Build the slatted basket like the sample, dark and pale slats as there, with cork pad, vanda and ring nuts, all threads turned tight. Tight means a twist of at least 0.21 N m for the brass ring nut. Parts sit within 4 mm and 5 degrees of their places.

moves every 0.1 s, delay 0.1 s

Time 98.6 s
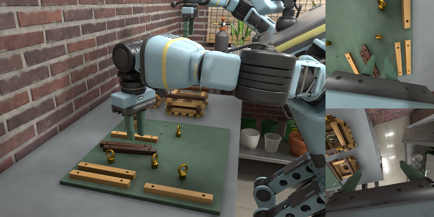C521 R531537594500600500529500596110e601506616 L479583413501600501438501422026e546529373

L456507473499471501500e479501523
L470512482500480501500e483503518
L484516492500490501500
L493512499
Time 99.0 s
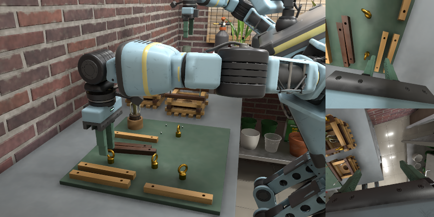C521 R531538594500600500529500596110e601506616 L464588403501600500471501404026e538530381

L498504501
hold
hold
L500507501
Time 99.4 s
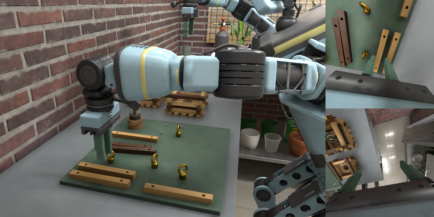C521 R531537594500600500529500596110e601506616 L463590403500600500472500404026e537531382

L500515501500501500500
L500521500
L500523500500501500500
L500520500
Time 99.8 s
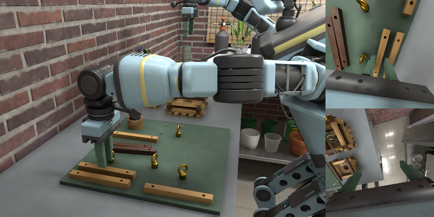C521 R531537594500600500529500596110e601506616 L463595403500600500471500404026e537533382

L500514500
L499507500
hold
hold
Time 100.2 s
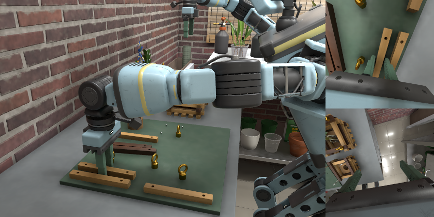C521 R531537594500600500529500596110e601506616 L463602403500600500471500404026e536536382

L500500500500500500474
hold
hold
hold
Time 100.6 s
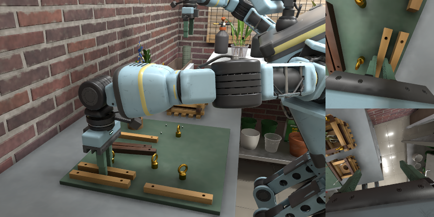C521 R531537594500600500529500596110e601506616 L463602403500600500471500404017e536536382

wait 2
L501488501
L502475502500501500500
L507463506500503500500
L514457512500506500500
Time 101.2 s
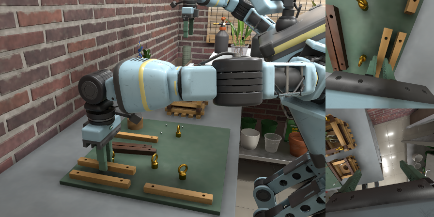C521 R531537594500600500529500596110e601506616 L463597403500600500470500405017e537534382

L526461522500511500500e513483489
L537471532500515499500
L544479537500517499500
L546483539500518499500
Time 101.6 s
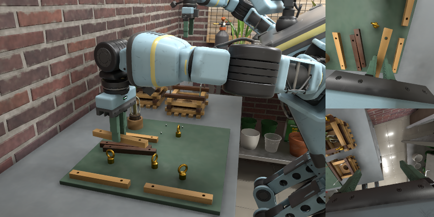C521 R531537594500600500529500596110e601506616 L472582410500600500458500409017e543527377

L547483540500519499500
L547483541500519499500
L544484543500519499500
L542486546501520499500
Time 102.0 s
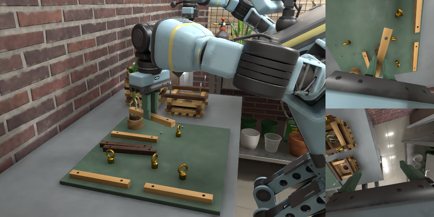C521 R531537594500600500529500596110e601506616 L494573429500600499433499426017e547526373

L538487550501521499500
L533489554500521499500
L527492558500521499500
L522494560501521499500e478481542
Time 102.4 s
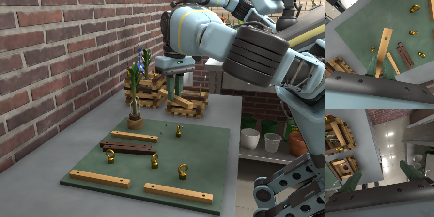C521 R531537594500600500529500596110e601506616 L511567451500600499413499450017e542520381

L515496562501520500500e478482549
L509497563501520500500e479485554
L504500564500520499500
L500501564501519500500
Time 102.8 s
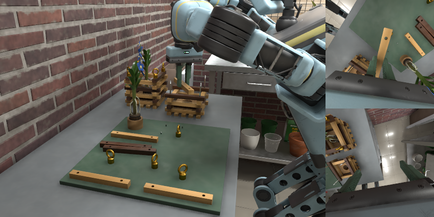C521 R531537594500600500529500596110e601506616 L518565477500600499402500479017e532513402

L498502564501519500500
L497502562501518500500e492500561
L497503561500518500500
L497502556501517501500
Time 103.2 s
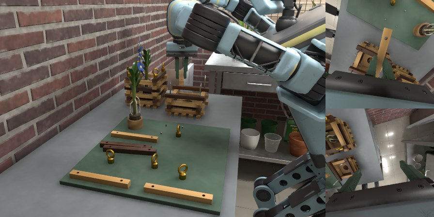C521 R531537594500600500529500596110e601506616 L518565505501600500400501508017e526512429

L498502544501513501500
L498501529501508500500
L498501514500504500500
L499500504
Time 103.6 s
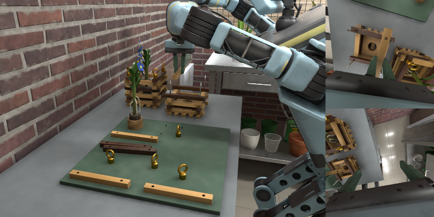C521 R531537594500600500529500596110e601506616 L517566523501600500404501527017e527515448

hold
hold
hold
L495502501
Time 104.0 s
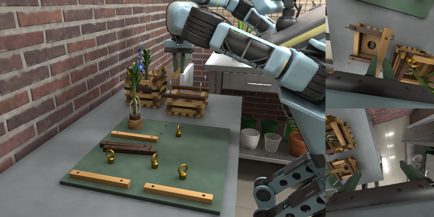C521 R531537594500600500529500596110e601506616 L517566526500600500404501529017e527515449

L490503502
L489504503
L491505502
L495506501
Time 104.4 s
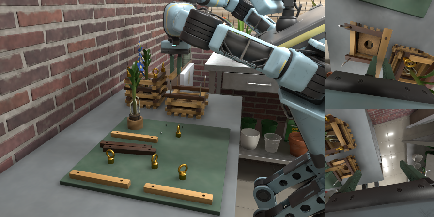C521 R531537594500600500529500596110e601506616 L513568527501600499404501529017e527516451

L498507500501500501500
hold
L500502499
L501501499
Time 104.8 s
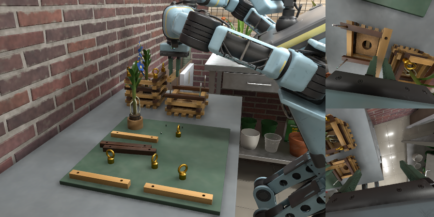C521 R531537594500600500529500596110e601506616 L512570527500600500404500529017e526517451

L501502500
L500502502
hold
L499501501
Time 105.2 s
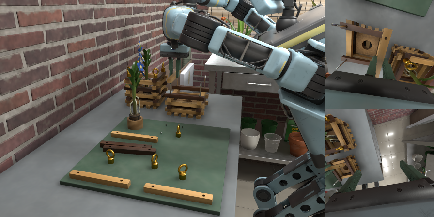C521 R531537594500600500529500596110e601506616 L512571527500600500404500529017e526518451

L498502500
L499503499
L501503499
hold
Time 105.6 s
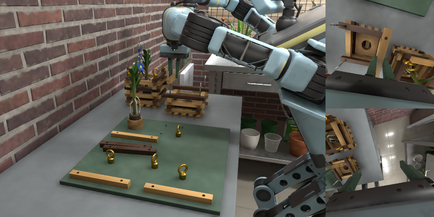C521 R531537594500600500529500596110e601506616 L512572527500600500404500529017e526518451

hold
hold
L500507500
L500514500
L500521500
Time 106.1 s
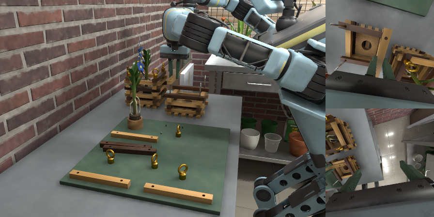C521 R531537594500600500529500596110e601506616 L512572527500600500404500529017e526519450

L499523500
L500520500e498507501
L500513500e499503502
L500506500
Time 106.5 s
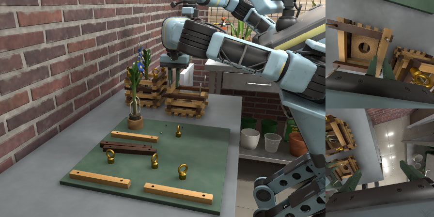C521 R531537594500600500529500596110e601506616 L512582527500600500404500529017e524523450

L500502500
hold
hold
L500502500500500499512
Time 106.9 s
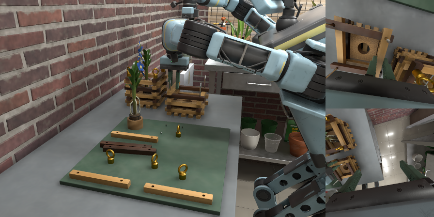C521 R531537594500600500529500596110e601506616 L512583527500600500404500529017e524523450

hold
hold
hold
L500498500
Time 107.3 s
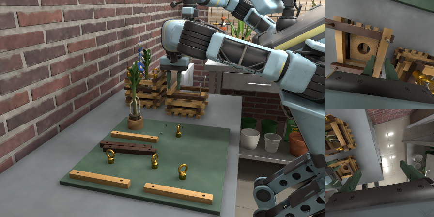C521 R531537594500600500529500596110e601506616 L512584527500600500404500529029e524523451

L500489500
L500477497500499500500
L501465486500496500500
L502460473500492500500
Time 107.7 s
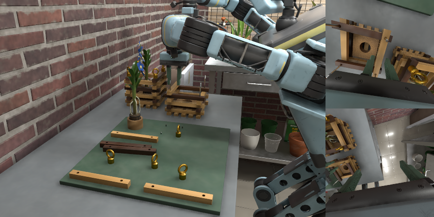C521 R531537594500600500529500596110e601506616 L512577526501600500404500527029e525521450

L503470456500488500500
L503482444500485500500e503484445
L503489439499483500500
L503490438499482500500
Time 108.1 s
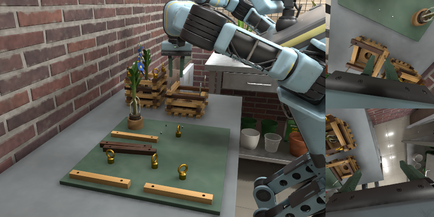C521 R531538594500600500529500596110e601506616 L513565505500600501400500508029e526513432

L504491438500482499500
L503492438500483499500
L500493438499483500500e520502444
L497495437499482500500e523505447
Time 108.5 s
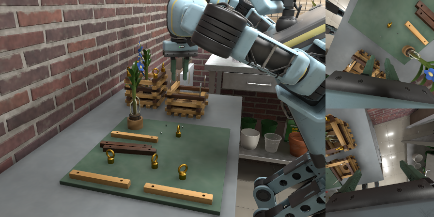C521 R531537594500600500529500596110e601506616 L515561478500600501402500482029e531513406

L492498438500481499500e523511451
L486502439500480499500
L480506442499480500500
L475510444499481500500
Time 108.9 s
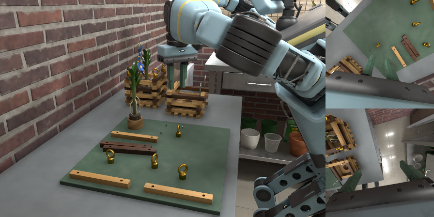C521 R531537594500600500529500596110e601506616 L511560455500600501409501458029e541517384

L470513448499481500500
L466516451499481500500e511513484
L462519455500482500500e506509491
L459520458500483500500
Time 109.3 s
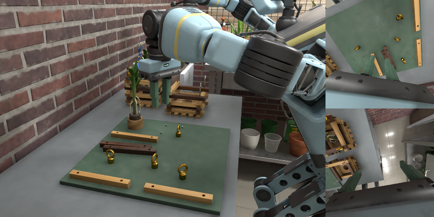C521 R531537594500600500529500596110e601506616 L496567429500600501428501430029e547525373

L458521459499483500500
L457522459499483501500
L457523460499483501500
L458522460500483501500
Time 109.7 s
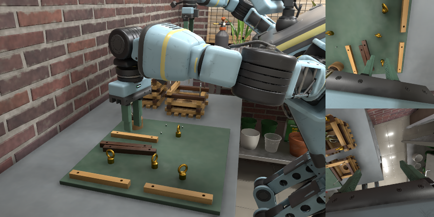C521 R531537594500600500529500596110e601506616 L478576410501600500449501414029e546529373

L460522462500484501500e483502517
L463522466499485501500e480504521
L474521479499490501500e486508516
L487521491e492508508
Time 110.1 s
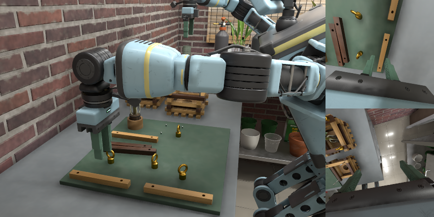C521 R531537594500600500529500596110e601506616 L463586395501600500470500405029e539531380

L495513498500499501500
hold
hold
hold
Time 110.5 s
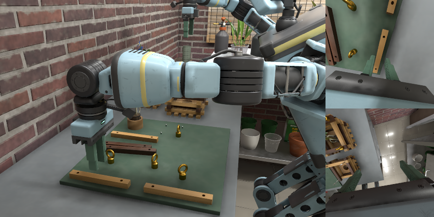C521 R531537594500600500529500596110e601506616 L461591393500600500472500404029e537534382

L499507501
L499514501
L500520501
L500522500
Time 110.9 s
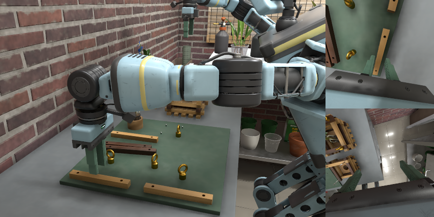C521 R531537594500600500529500596110e601506616 L460595394500600500472500404029e537535382

L500519500
L500514500
L500507500
hold
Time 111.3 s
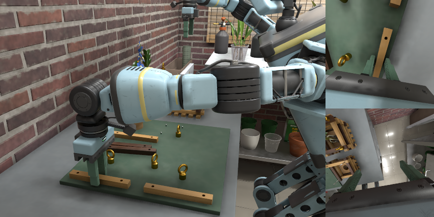C521 R531537594500600500529500596110e601506616 L460602394500600500472500404029e536538382

hold
L500500500500500500471
hold
hold
hold
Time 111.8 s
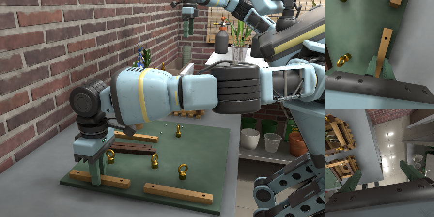C521 R531537594500600500529500596110e601506616 L460602394500600500472500404017e536538382

hold
hold
L500489501
L501476502500501500500
L506464506500503500500
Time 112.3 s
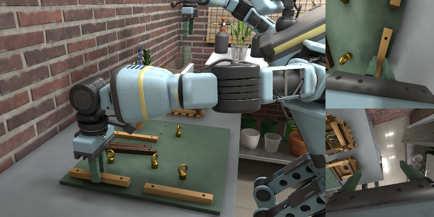C521 R531537594500600500529500596110e601506616 L460601394500600500472500404017e536538382

L512457513500505500500
L522460524500510500500
L531467534500514499500e515486487
L536475539500517499500e514489488
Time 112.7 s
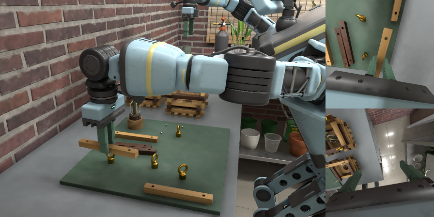C521 R531537594500600500529500596110e601506616 L468582402499600500461500408017e540532378

L539479543500518499500e511492491
L540481544500518499500e508494494
L540480545500518499500e504491499
L540481546500519499500
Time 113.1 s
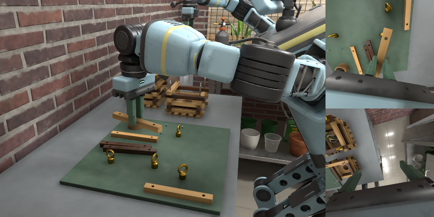C521 R531537594501600500529500596110e601506616 L484573420500600500438499421017e545528374

L539482547501519499500
L539484547501519499500
L538486548500519500500e492485515
L536488550500519500500e489482521
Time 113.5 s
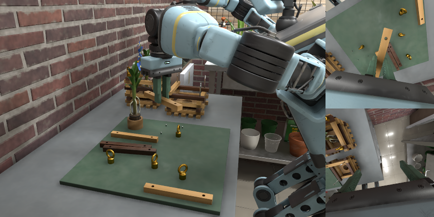C521 R531537594500600500529500596110e601506616 L499566438500600500421500439017e545523376

L535490552500518499500e486482526
L534493554501519499500e484482532
L533495554501519499500e484483535
L532497554500518499500e483484540
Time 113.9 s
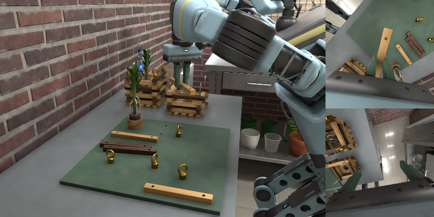C521 R531537594500600500529500596110e601506616 L517561463500600500405499467017e539515387

L530499555500518499500e484484545
L529501556501518500500
L528502556501518500500
L528502556501519500500
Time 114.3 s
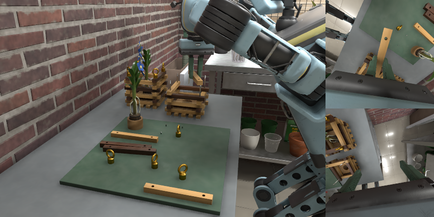C521 R531537594500600500529500596110e601506616 L530560487500600500400500494017e532508407

L528502555500518500500e495492556
L527503553500517500500e499493555
L524505549501516499500e500499550
L516511533501511499500
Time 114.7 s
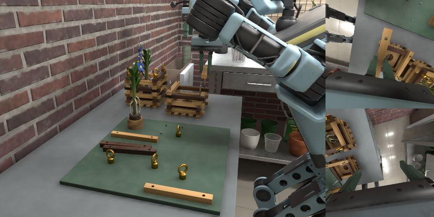C521 R531537594500600500529500596110e601506616 L542562510500600499402500521017e530505432

L508516515501505500500
L502512504
hold
hold
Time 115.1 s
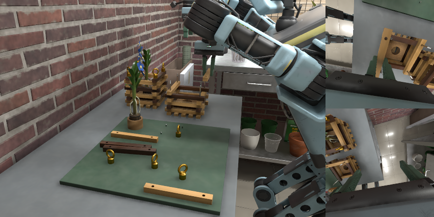C521 R531537594500600500529500596110e601506616 L545567517500600500404500529017e529507441

hold
hold
hold
L495502501
L491503503
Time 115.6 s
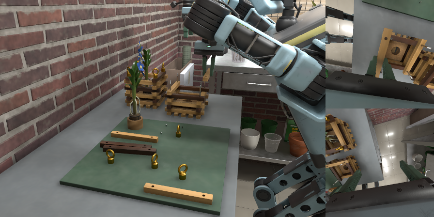C521 R531537594500600500529500596110e601506616 L545567517500600500404500529017e529507441

L490504503
L491504503
L494505502
L498506500
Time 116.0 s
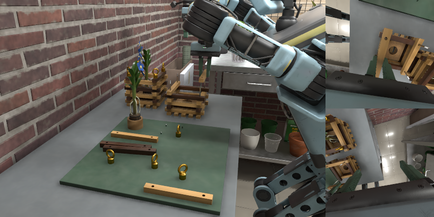C521 R531537594500600500529500596110e601506616 L542568518500600500404500529017e528509442

L500505499
L500503499
hold
L501501501
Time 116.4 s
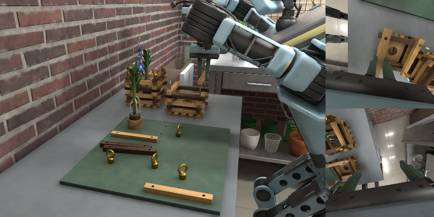C521 R531537594500600500529500596110e601506616 L541570518500600500404500529017e528510442

L501501502
L500501502
L498502501
L498502500
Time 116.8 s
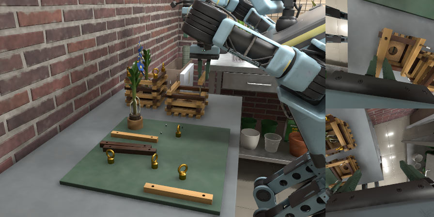C521 R531537594500600500529500596110e601506616 L541571518500600500404500529017e528510442

L499502499
L501502499
L501502499
hold
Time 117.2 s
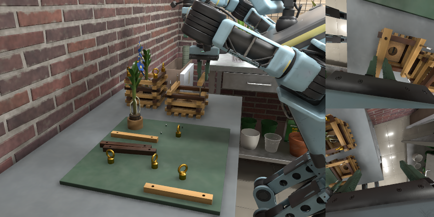C521 R531537594500600500529500596110e601506616 L541572518500600500404500529017e527511442

hold
hold
L500507500
L500515500
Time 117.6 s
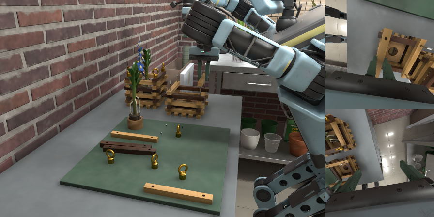C521 R531537594500600500529500596110e601506616 L541572518500600500404500529017e527511442

L500522500
L500524500
L500520500e498506503
L500513500
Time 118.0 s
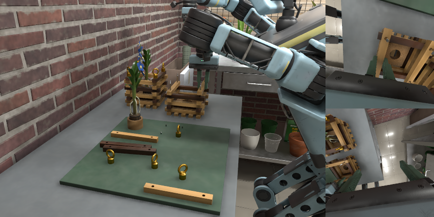C521 R531537594500600500529500596110e601506616 L541581518500600500404500529017e525515443

L500507500
hold
hold
L500502500499500500512
hold
